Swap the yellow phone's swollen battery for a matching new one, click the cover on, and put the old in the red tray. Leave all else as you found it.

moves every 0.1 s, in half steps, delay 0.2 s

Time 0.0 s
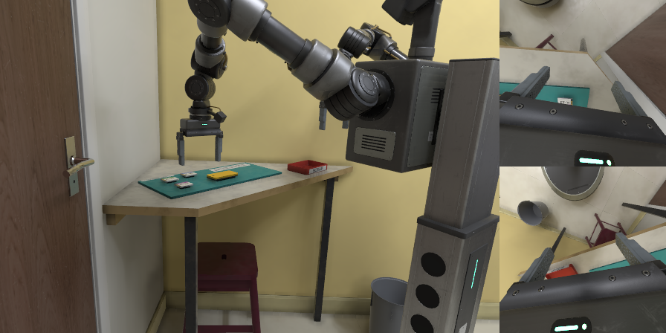C514 R575537543500600500419500441110e612455591 L465561495500600500419500441110e481457445

hold
R500496500 L500494500
R500482500e500484500 L500482500e500484500
R502466500e500466500 L500466500e500466500
R502452500e502452500 L502452500e502454500
R502446500e504450497 L502446500e504450497
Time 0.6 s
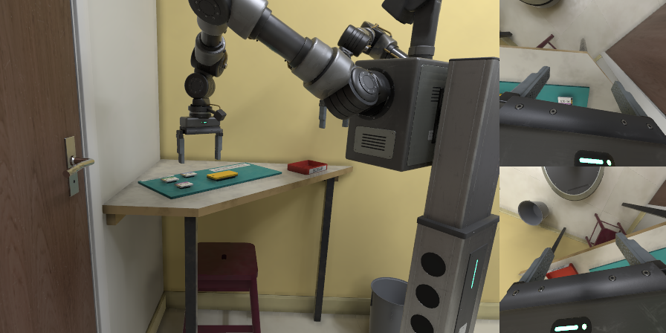C514 R575535543500600500419500441110e612454591 L465559495500600500419500441110e481456445

R500450500e502452500 L502450500e502454498
R500454500e500454500 L500454500e500454500
R500458500e498456500 L500458500e498456500
R500454500e500454500 L500454500e500454500
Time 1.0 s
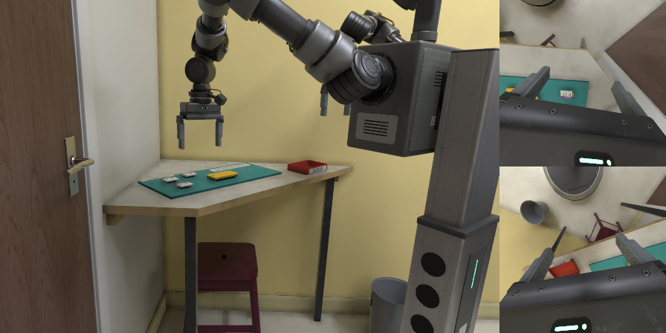C514 R575524543500600500419500441110e613444591 L465548495500600500419500441110e482446444

R500456500e500456500 L500454500e500456500
R502462500e498462502 L500462500e498460502
R502478500e494474503 L500478500e494472503
hold
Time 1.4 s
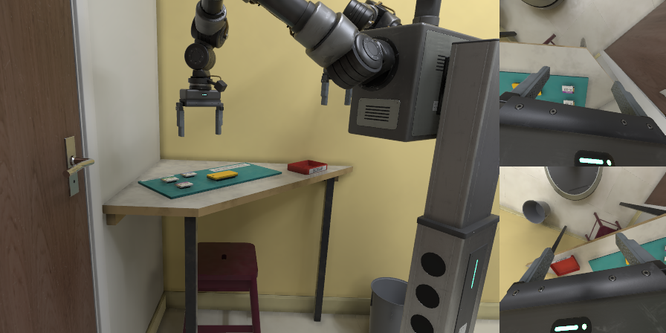C514 R575515543500600500419500441110e613435591 L465539495500600500419500441110e482437444

hold
hold
hold
hold
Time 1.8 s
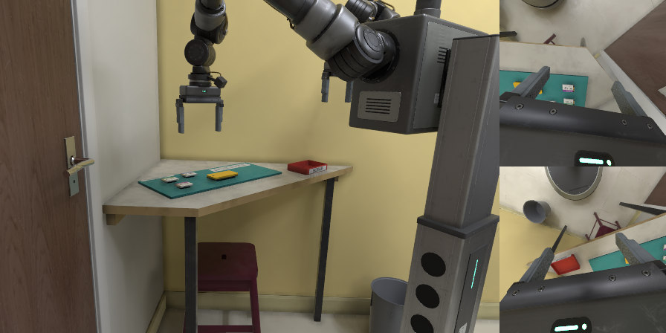C514 R575514543500600500419500441110e612432591 L465538495500600500419500441110e481434445

hold
B500500505
B500500513
B500500522
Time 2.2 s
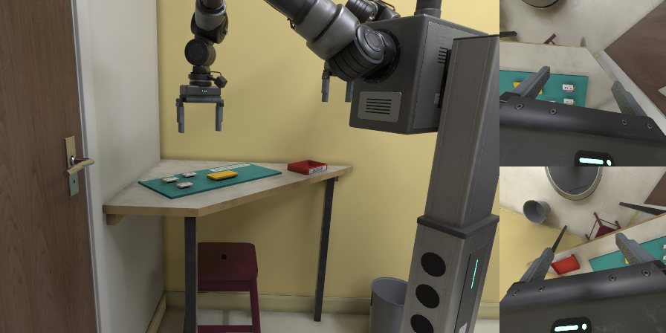C514 R575514543500600500419500441110e612432591 L465538495500600500419500441110e481434445

L499500496 B500500529
B500500537
R500498498 B500500545
L502498498 B500500551
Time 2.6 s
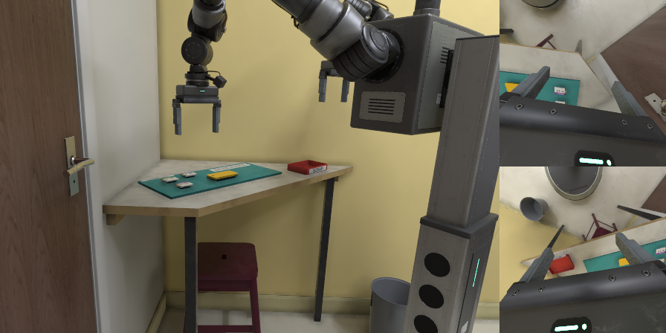C514 R571514539500600500423500436110e605432590 L464538483500600500424500436110e484434436

B500500557
R500500498 B500500562
L500500498 B500500569
B500500573
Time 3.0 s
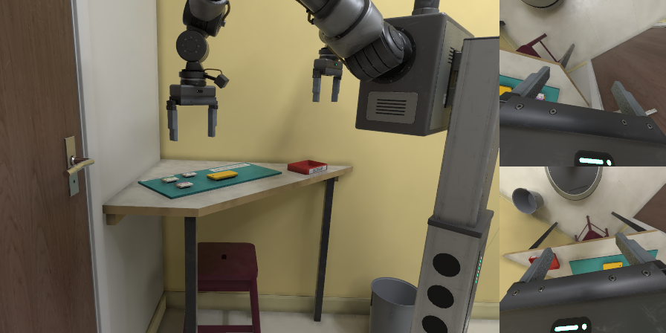C514 R562514530500600500435500424110e589432586 L466538457500600500435500424110e492434415

B500500576
B500500579
L502498500 B500500581
B500500581
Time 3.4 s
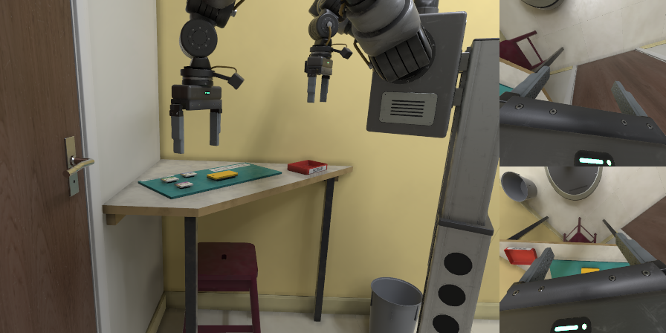C514 R552514514500600500454500411110e567432576 L476538421500600500454500411110e510434388

B500500581
B500500581
B500500580
B500500577
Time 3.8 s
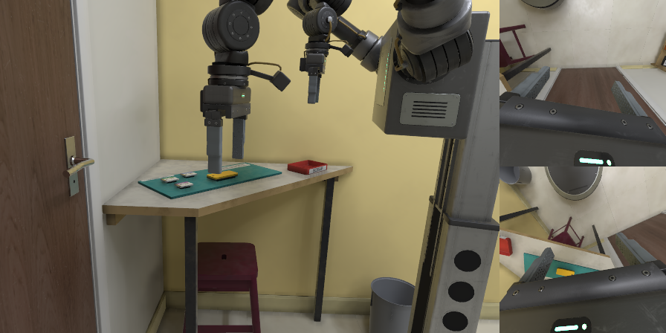C514 R546514495500600500477500403110e545432559 L495538386500600500477500403110e537434362

B500500573
B500500568
B500500565
B500500559
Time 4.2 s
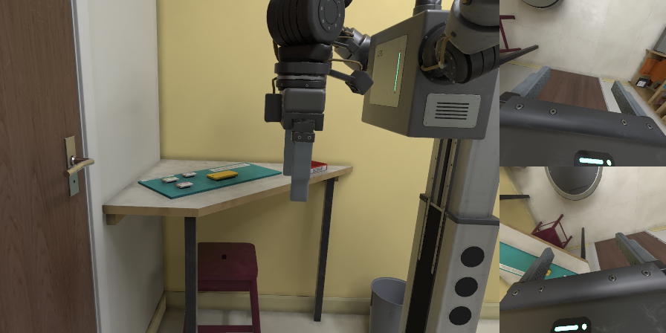C514 R545514477500600500500500400110e529432538 L520538359500600500500500400110e567434345

L500500502 B500500551
L498500502 B500500545
B500500538
L498498502 B500500530
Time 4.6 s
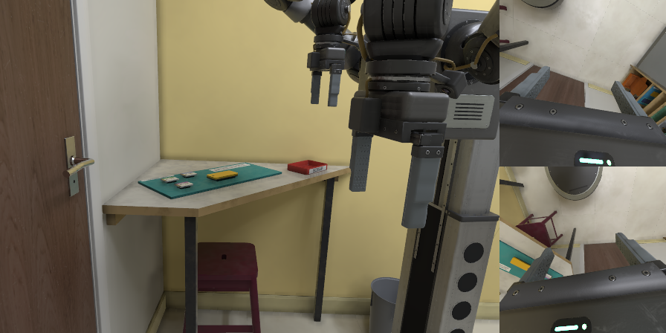C514 R547514463500600500518500402110e520432519 L543538343500600500518500402110e593434337

B500500523
L498498502 B500500514
R499500504 L496500503
hold
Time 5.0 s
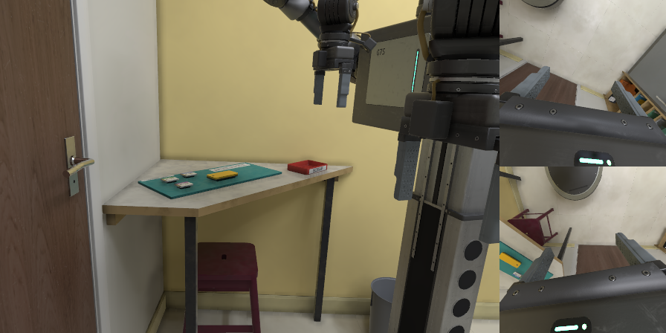C514 R549514457500600500526500403110e517432509 L555538337500600500526500403110e607434334

R498500502
L500498502
hold
L502500500
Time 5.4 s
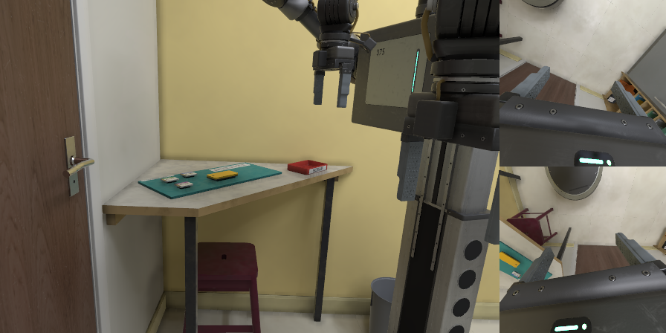C514 R549514457500600500526500404110e516432508 L555538337500600500527500404110e608434334

hold
hold
hold
hold
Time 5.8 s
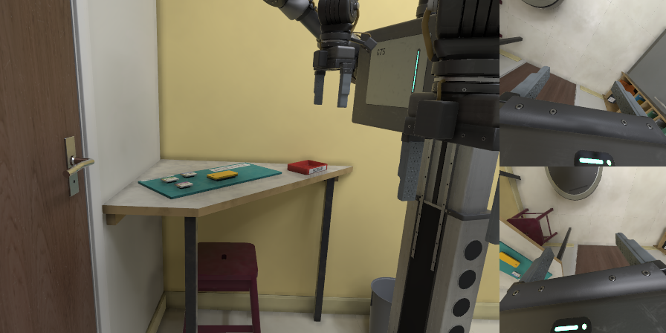C514 R549514457500600500526500404110e517432508 L555538337500600500527500404110e608434334

L500500500500502502500
L502498498503504504500
L501498496507508505500e516500498
L499496492509512507500
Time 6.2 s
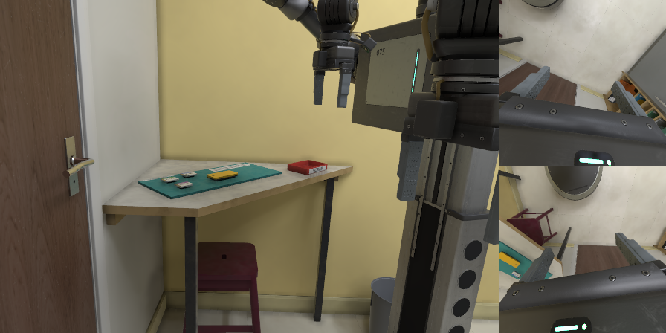C514 R549514457500600500526500404110e517432508 L555538337499600500526501403110e608434334

L499496492510516511500e527502494
L499496490510520515500e535504493
L498496488513524518500e541506492
L498494484513530522500e549510491
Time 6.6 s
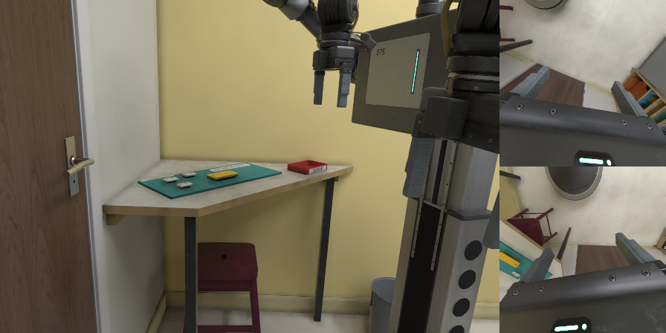C514 R549514457500600500526500404110e517432508 L555537335494600507516508402110e613434333

L498492484514534528500e553514488
L495492482511538533500e557518488
L495492482510540539500e559524487
L493490481506544544500e563532487
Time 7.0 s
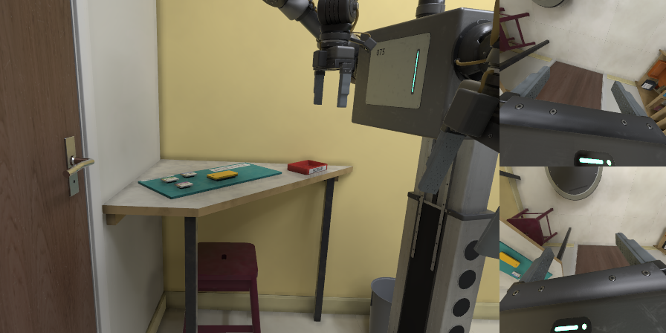C514 R549514457500600500526500404110e517432508 L555536332480596519492518402110e622436331

L495488481503548550500e563538487
L495490481498550555500e559542487
L495492482495552559500e555548488
L494492485487552565500
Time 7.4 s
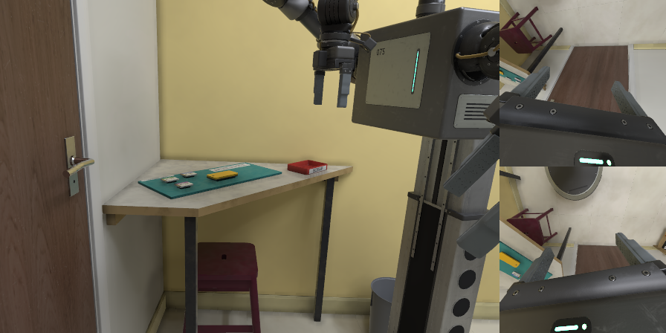C514 R549514457500600500526500404110e516432508 L554534328459585533456514411110e634442329

L494492487482552567500
L497492490476552572500
L497496496471552575500e537568489
L498498500465550578500
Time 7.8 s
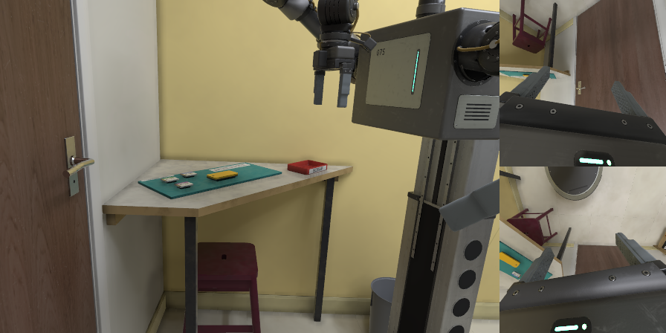C514 R549514457500600500526500404110e517432508 L552532325439565545428478434110e645452326

L497500505459546581500e519572489
L497502510455544581500e515576490
L495504519453542582500e503572492
L495504523451538582500e490564489
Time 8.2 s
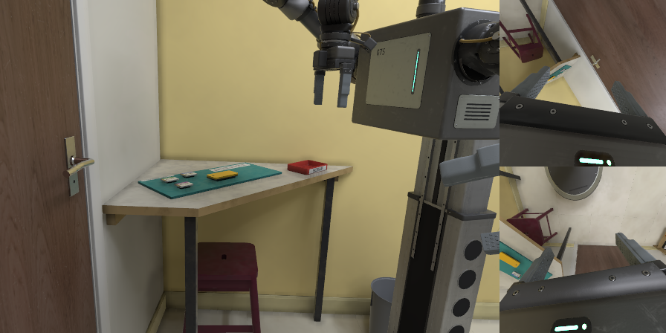C514 R549514457500600500526500404110e516432508 L552532325427540556438427471110e650466324

L496506527451534582500e487564492
L496504531449532580500
L497506533447532581500
L499508535449528576500
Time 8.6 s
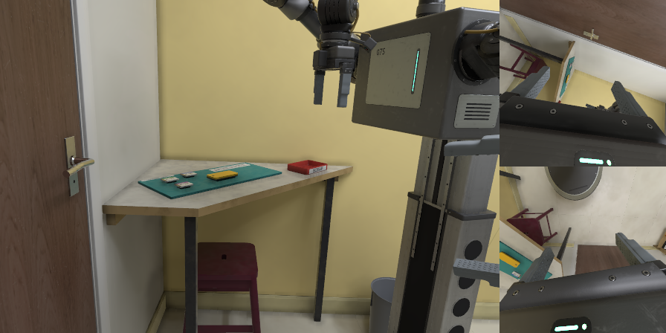C514 R549514457500600500526500404110e516431508 L551533330427518565488402513110e650479322

L497508537452526574500
L499506536456524571500
L499504535458524569500e461534496
L501504532461522562500e459522496
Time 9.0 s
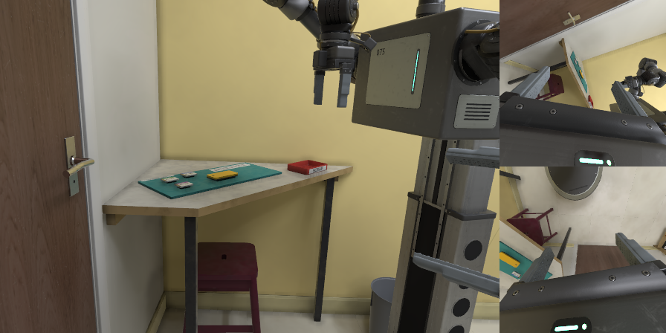C514 R549514457500600500526500404110e517432508 L551534337435505576543421543110e644488321

L501502532461522562500e457516496
L502502530466518558500e463514497
L503504524473516548500
L503502520478514540500
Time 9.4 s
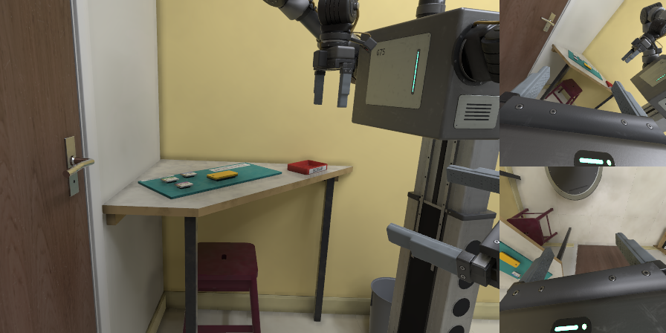C514 R549514457500600500526500404110e517432508 L551535343446500584577461550110e637493320

L503502518481512533500
L502502514486510526500
L501502510488506518500
L501500506494504511500
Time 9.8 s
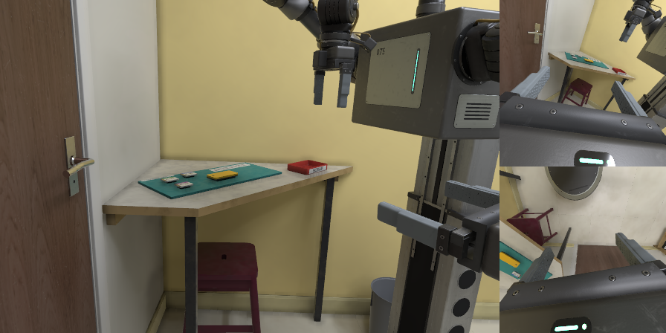C514 R549514457500600500526500404110e516431508 L552535346454500589588492546110e632495320

hold
hold
hold
R493504507500518500500e506486513 L495502521500500500468
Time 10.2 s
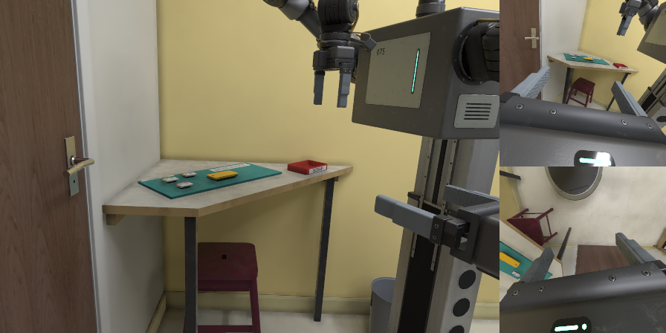C514 R549514457500600500526500404110e516431508 L552535347456500590590500544110e631496320

R484508514500540500500e512470527 L490506544
R470514529500566500500e504476538 L484508573
R459518538500588500500e484498543 L480512598e508480497
R454522541500602500500e472518547 L476514613e504494501
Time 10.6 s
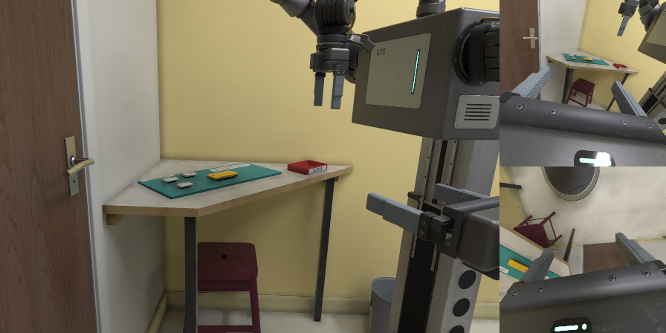C514 R547515458500600500508500400110e518429510 L551536353456499590590500544102e631493319

R452524542500604500500e471524547 L476516613e492504499
R452524542500606500500 L474516611e476512500
R454522541500606500500 L474514613
R455522541500604500500 L474514613
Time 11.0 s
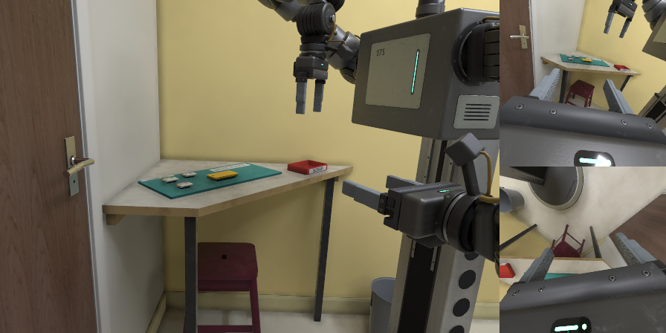C514 R537519467500600500442500419110e514431519 L546539375456499590590500544078e630491319

R454524541500604502500 L474512613
R452524542500606502500e493504546 L472512613
R454522541500604500500e497498547 L472512611
R454520541500606500500e493508548 L472512613
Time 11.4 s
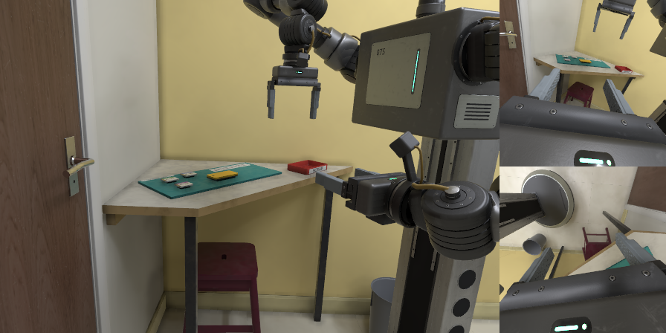C514 R528524475500600500402500480110e508436529 L541542398456500590590500544078e621495320

R455522541500604500500e487522546 L472512613
R454524541500606500500e487526546 L470512614
R452524542500606502500e489526546 L468512614
R452524542500606502500e490526544 L468512614
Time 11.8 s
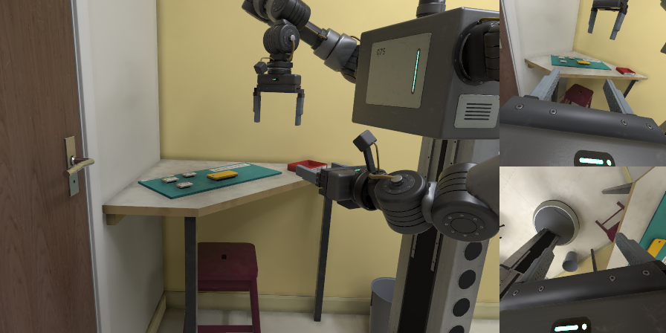C514 R519529483501600500414500552110e506438539 L535544421456500590590500544078e605502323

R454524541500606500500e491528546 L468512614
R454522541500606500500e498514541 L468510614
R454522541500604500500e503504534 L468510612
R454522541500604500500e501510534 L468510612
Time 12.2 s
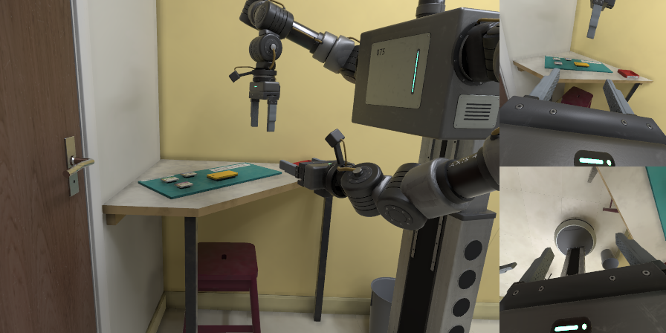C514 R509534492500600500473500596110e504444549 L529547444456500590590501544078e586512332

R455522541500604500500e497522537 L468510612
R455524541500604500500e497528533 L466510612
R454524541502604500500 L466510612
R452524542502606502500 L466510612
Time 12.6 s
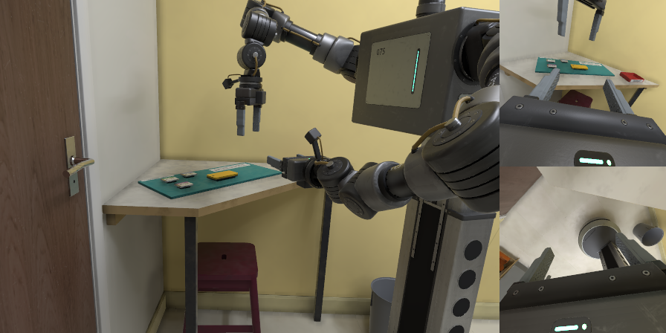C514 R499539500500600500545500589110e504446556 L523549467457500590590501543078e570522347

R454524541500604502500 L469508606e447534595
R455524539500602500500 L476506582e459522577
R457520539500598500500 L482504557
R468516529500578500500 L490502530
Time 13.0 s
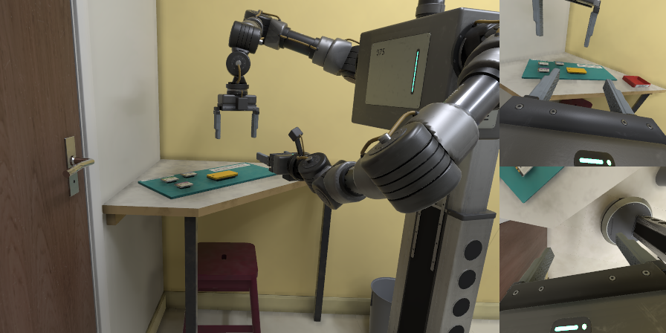C514 R490544508500600500594500535110e503453563 L517551489457500590590501543078e558530365

R478510517500552502500
R489506508502526502500
hold
R500500500500502500500
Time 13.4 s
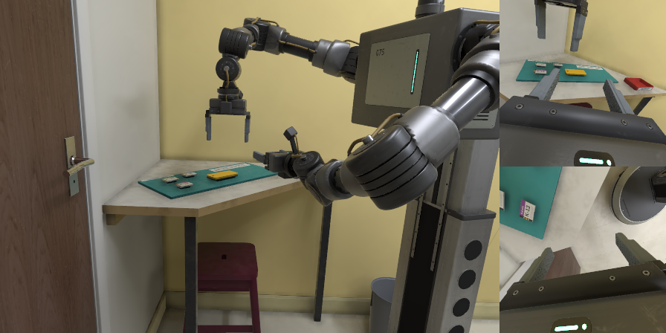C514 R483547514500600500599500486110e503458568 L515552494456500590590500544078e554532373

Re502492500
hold
R502498500
hold
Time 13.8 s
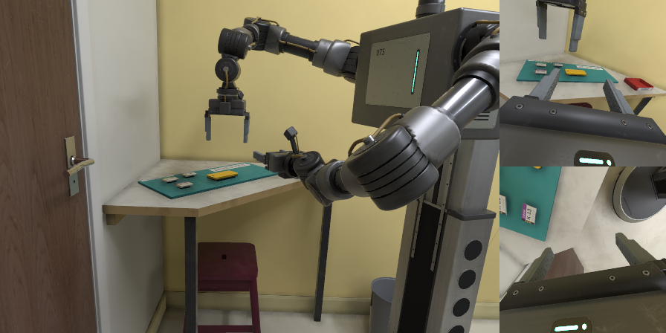C514 R483547514500600500599500484110e503457568 L515552494456500590590500544078e554532373

B504500504
R500500500 B516500515
B532501530
R489506492 L489504494 B544502541
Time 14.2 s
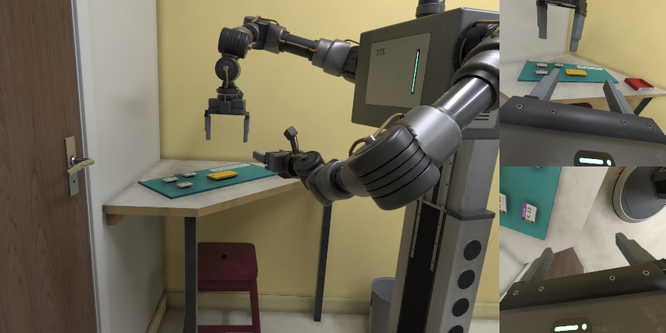C514 R482546513500600500599500485110e503457567 L515551493455500589589501545078e554532372

R486506488502498498500 B548502545
R495502493 B547502543
L506498499500500500500 B538501535
R511494506 L511494506 B524501522
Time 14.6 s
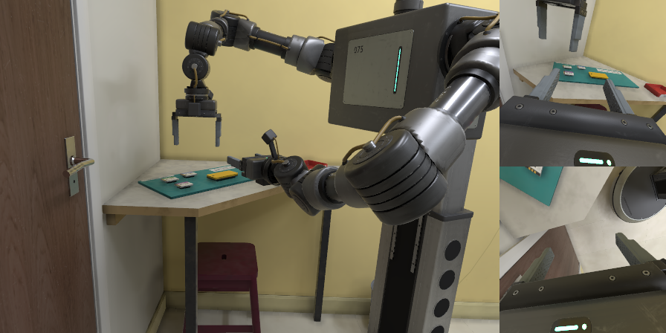C514 R460547488501600500600499499110e477457547 L494552472444500583583500556078e551532359

B510500506
R510494511 B507500489
B514500472
R496502503 L496502503 B522499458
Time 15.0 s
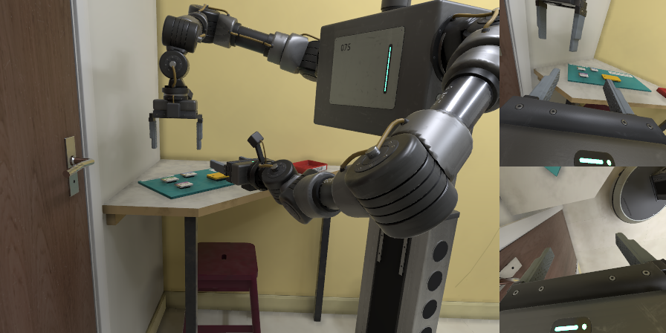C514 R452547477500600501600500504110e462457533 L487552463440500580580500560078e548532351

R490508497500502498500 B530499445
L490504501 B535498438
R499502504 B538498432
L505498505 B539498429
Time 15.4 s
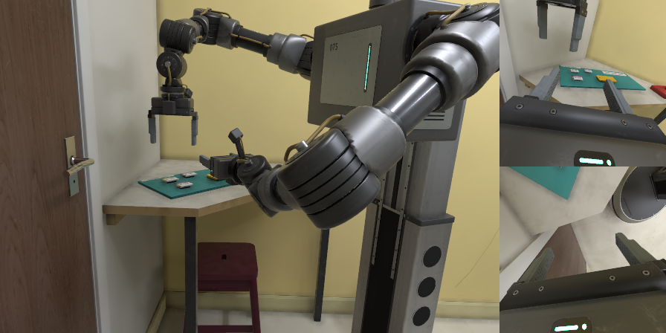C514 R444547493500600500599500489110e462457545 L477552474452500588588500548078e526532354

B537498432
B534498438
R500498498 B529498447
B522499461
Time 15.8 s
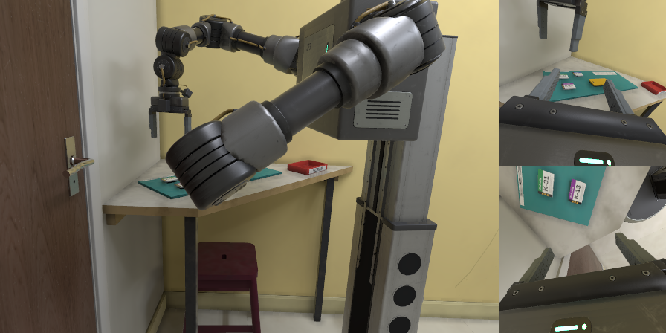C514 R437547519500600500595500468110e465457566 L465552494471500596596500529078e488532366

R504496497 B514499477
R505496495 B505500490
R503496493 L503496493 B501500489
B500500475
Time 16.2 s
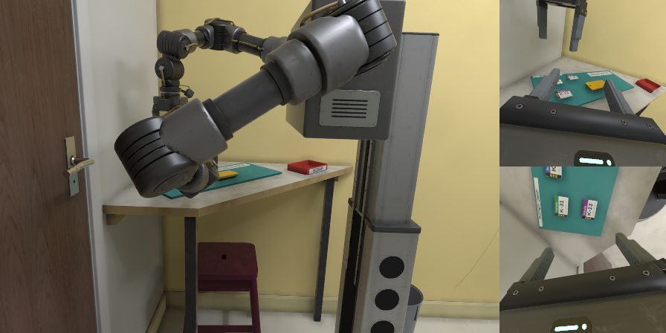C514 R435547533501600500591499459110e469457578 L460552505481500598598500519078e466532377

R500500502 L500500502 B500500457
R501504508 B500500443
B501500437
R503500504 B501500435
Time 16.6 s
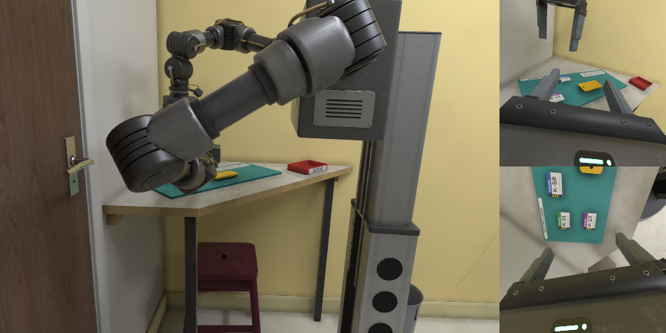C514 R442547543500600500587500450110e477457585 L465552513491500600600500509078e460532384

B500500440
B500500448
B501500463
B501500480
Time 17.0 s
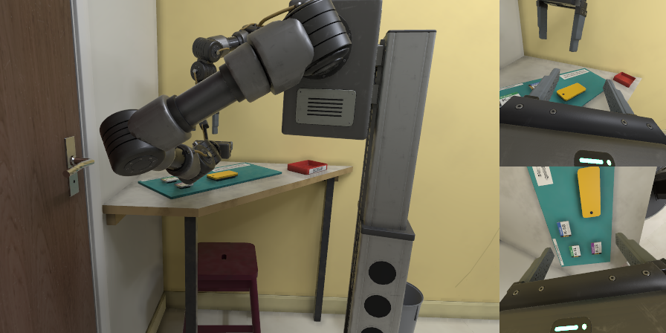C514 R460547565500600500576500435110e502457599 L476552532510500600600500490078e446532405

R497500496
R497498494 L497500494
hold
hold
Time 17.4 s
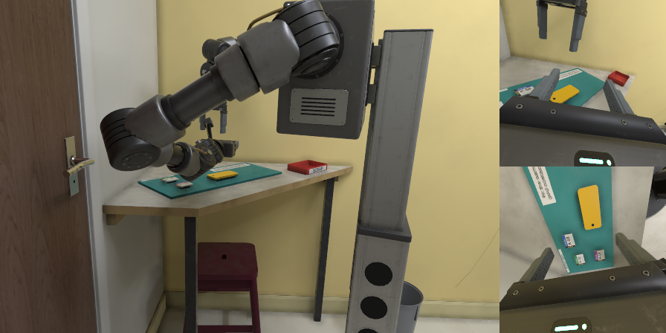C514 R465547571500600500572500431110e513457603 L480552536515500599599500485078e442532414

hold
hold
hold
hold
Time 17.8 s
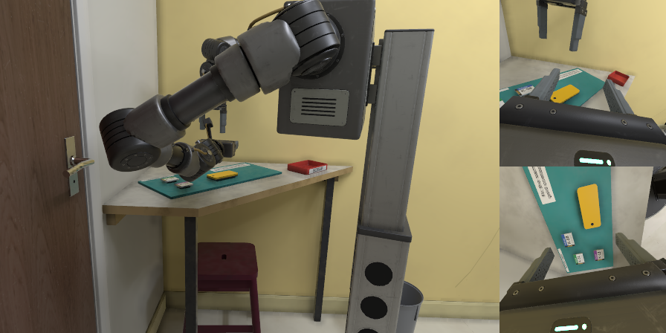C514 R465547570500600500572500431110e512457603 L480552536515500599599500485078e442532413

R500500498
hold
hold
R504514499500500500468 L503520504
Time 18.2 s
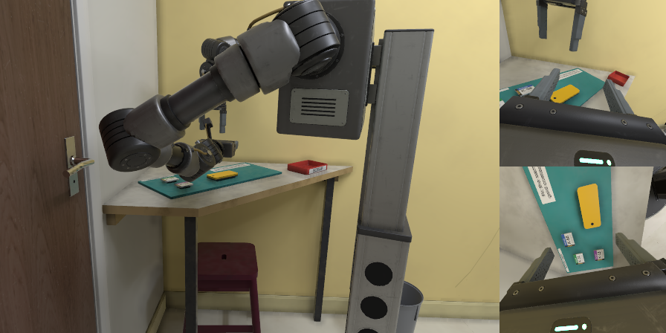C514 R465547570500600500572500431110e512457603 L480552535515500599599500485078e442532413

R510532499 L507544505500502500500
R518560499500502500500 L509570509
R522580501 L512582512500504500500
R526592500500502500500 L512576512
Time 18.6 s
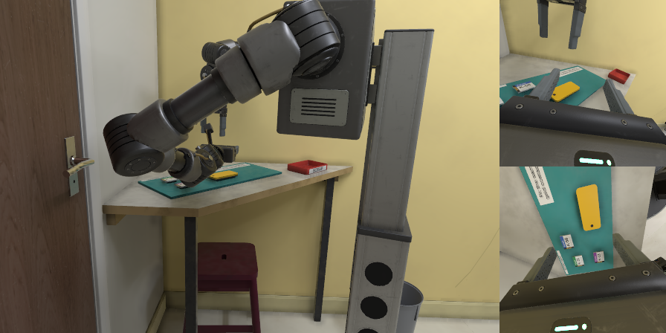C514 R466551570500600500572500431093e512459603 L480558536516500599599500484078e444535414

R528594498500502500500e497558510 L507558509
R528592496e497556507 L505530503
R526586496500502502500e496556503
R520566497
